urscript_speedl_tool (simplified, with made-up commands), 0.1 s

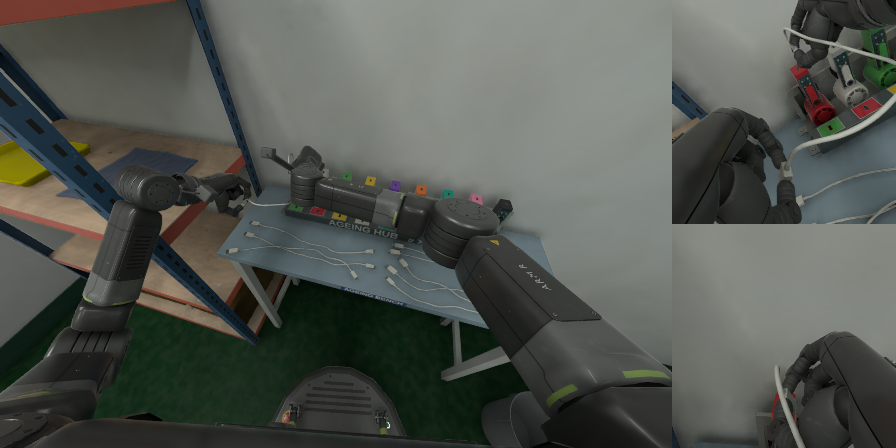R -122 397 574, -49 66 57, 46 -35 81, 0, tips 18 38 104, 19 58 108, 7 44 63, -11 43 56, -22 42 51. L -245 423 427, 22 97 14, -28 20 -94, 4, tips 17 -34 106, 20 -59 108, 6 -45 62, -10 -43 56, -22 -41 51. Base. Camera 580, 0 76 65, 100 0 0

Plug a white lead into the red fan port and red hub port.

right: speedl(in_tool([-0.001, 0.079, 0.101, -0.18, 0.28, 0.18]), a=5)
right: rq_move(255)
right: set_thumb([0.000, 0.000, 0.000])
right: set_index([0.000, 0.000, 0.000])
right: set_middle([0.000, 0.000, 0.000])
right: set_ring([0.000, 0.000, 0.000])
right: set_little([0.000, 0.000, 0.000])
left: speedl(in_tool([0.000, 0.000, 0.000, 0.00, 0.05, -0.06]), a=5)
left: rq_move(255)
left: set_thumb([0.000, 0.000, 0.000])
left: set_index([0.000, 0.000, 0.000])
left: set_middle([0.000, 0.000, 0.000])
left: set_ring([0.000, 0.000, 0.000])
left: set_little([0.000, 0.000, 0.000])
set_base([0.000, 0.000, 0.00])
